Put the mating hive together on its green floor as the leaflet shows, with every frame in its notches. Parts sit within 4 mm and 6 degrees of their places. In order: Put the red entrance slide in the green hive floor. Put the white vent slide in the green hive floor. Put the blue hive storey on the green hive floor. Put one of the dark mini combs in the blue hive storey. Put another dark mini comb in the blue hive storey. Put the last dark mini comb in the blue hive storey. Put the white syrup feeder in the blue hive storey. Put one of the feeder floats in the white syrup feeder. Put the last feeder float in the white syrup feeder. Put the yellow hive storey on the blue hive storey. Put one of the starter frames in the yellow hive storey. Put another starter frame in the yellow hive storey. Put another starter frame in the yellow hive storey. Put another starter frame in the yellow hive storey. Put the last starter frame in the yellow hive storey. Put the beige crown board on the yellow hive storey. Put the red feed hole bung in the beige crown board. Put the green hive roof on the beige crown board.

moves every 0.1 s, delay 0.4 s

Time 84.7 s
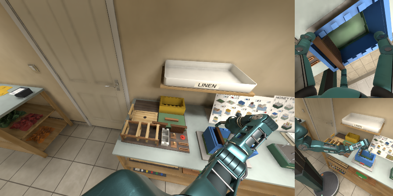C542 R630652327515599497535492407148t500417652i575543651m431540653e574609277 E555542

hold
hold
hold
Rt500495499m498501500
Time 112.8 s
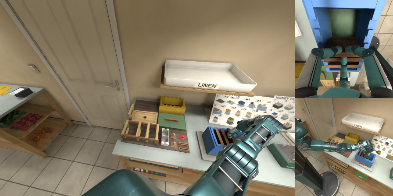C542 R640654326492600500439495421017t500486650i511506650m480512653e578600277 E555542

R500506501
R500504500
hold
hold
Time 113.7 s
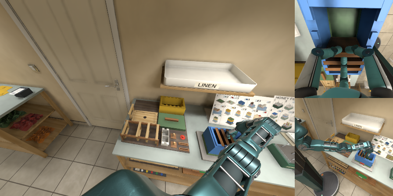C542 R640657326490600500439494421017t500486650i511506650m480512653e579599277 E555542

hold
Rt500499500i502501500
hold
hold
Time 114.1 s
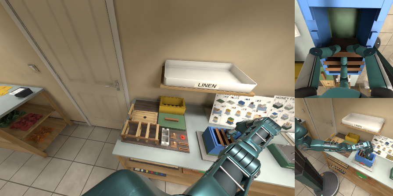C542 R640657326490600500439494421025t500479652i516509651m480512653e579599277 E555542

R499494500
R497486501m500500499
R496478501500499500500
R494475501
R487479503500497500500
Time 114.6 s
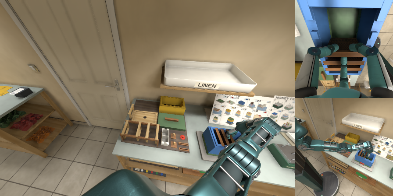C542 R640657326490600500439494421031t500476653i521512652m479512653e579599277 E555542

R477487505500494500500m500500501
R466495507501492500500
R459499508501491500500
R454500509501490500500
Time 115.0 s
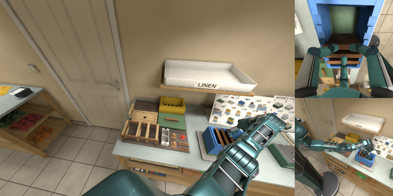C542 R639649327490600501440495420031t500476653i521512652m480512652e578600277 E555542

R452500510501489500500
R452500510500489500500
R456500510500490500500
R466500508500492500500
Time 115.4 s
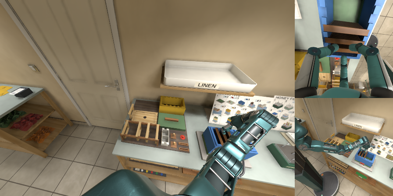C542 R628646329491600501447496415031t500476653i521512652m479512653e571611278 E555542

R477501505500495500500
R489500502500497500500
hold
hold
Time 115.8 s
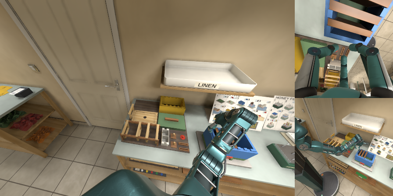C542 R606646333492600500462497407031t500476653i521512652m480512653e561622279 E555542

hold
R500500500
B500500495
B500500485
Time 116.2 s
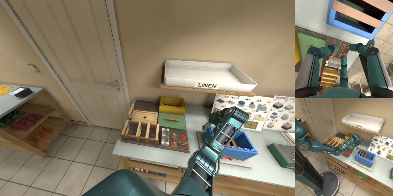C542 R599646334493600500467498406031t500476653i521512652m480512653e558624280 E555542

B500500472
R501500499 B500500461
R502500498 B500500451
B500500442
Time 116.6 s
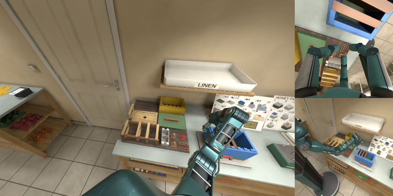C542 R600646334493600500467498406031t500476653i521512652m480512653e558624280 E555542

B500500435
B500500429
B500500425
B500500421
